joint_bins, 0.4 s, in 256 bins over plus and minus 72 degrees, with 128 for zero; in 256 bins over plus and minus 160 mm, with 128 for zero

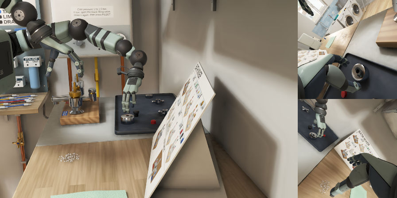R joints 158 51 61 137 73 -9 -7, 403 -211 248, 0 0 -100, 100 0 0, 81, tips 13 -10 103, 18 89 104, 3 90 105, -11 90 102. L joints 105 8 44 54 15 -61 -109, 578 36 64, 0 0 -100, 25 97 0, 60, tips 12 -3 105, 20 -76 105, 6 -76 106, -8 -34 55. Torso joints 765. Base. Camera 663 -1212 433, -1 97 -26, 100 0 -2

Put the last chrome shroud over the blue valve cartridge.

128 128 128 128 128 128 128 255 128 128 128 128 128 128 128 128 128 128 128 128 126 126 128 124 127 127 128 193 128 128 128 128 128 128 128 128 128 128 128 128 128 128 128 128
